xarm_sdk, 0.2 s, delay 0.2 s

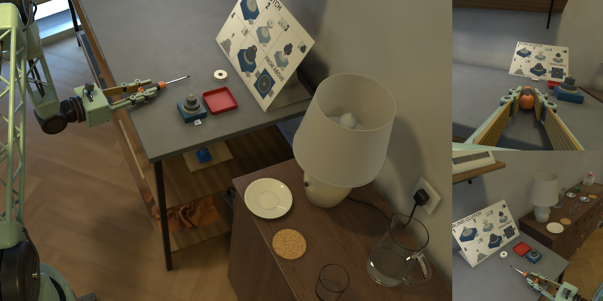R 534 700 30, 98 15 -11, 15 -99 0, 31. Camera 251 -539 1266, 27 56 -78, 92 -39 4
arm.set_servo_cartesian([533.6, 700.3, 30.2, -177.7, -83.7, 6.2])
arm.set_gripper_position(151)

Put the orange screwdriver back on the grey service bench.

arm.set_servo_cartesian([534.3, 699.6, 19.6, -178.2, -83.8, 6.5])
arm.set_gripper_position(283)
